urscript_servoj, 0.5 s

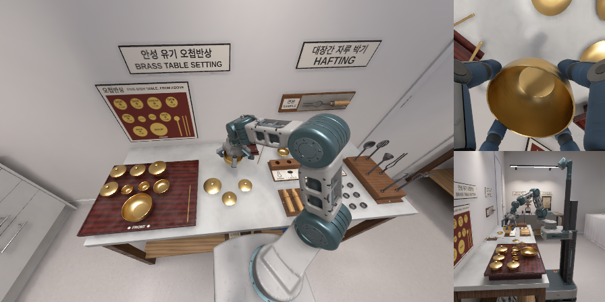R joints 57 -94 19 104 15 39 -61, 554 73 185, 34 0 -94, 6 100 2, 95, tips 0 -58 157, 59 0 158, 0 56 157, -56 0 157. Torso joints 589. Base. Camera 20 156 782, 69 -6 -72, -9 -100 0
servoj([0.9881, -1.6331, 0.3333, 1.8178, 0.2653, 0.6865, -1.0665])
rq_move(103)
set_thumb([0.000, -0.058, 0.157])
set_index([0.059, 0.000, 0.158])
set_middle([0.000, 0.056, 0.157])
set_ring([-0.056, 0.000, 0.157])
set_torso([0.589])
set_base([0.000, 0.000, 0.0000])

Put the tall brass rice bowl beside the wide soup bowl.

servoj([0.8251, -1.7645, 0.3699, 1.7160, 0.3387, 0.7731, -0.9882])
rq_move(127)
set_thumb([0.000, -0.050, 0.156])
set_index([0.046, -0.001, 0.156])
set_middle([0.002, 0.044, 0.155])
set_ring([-0.044, -0.001, 0.155])
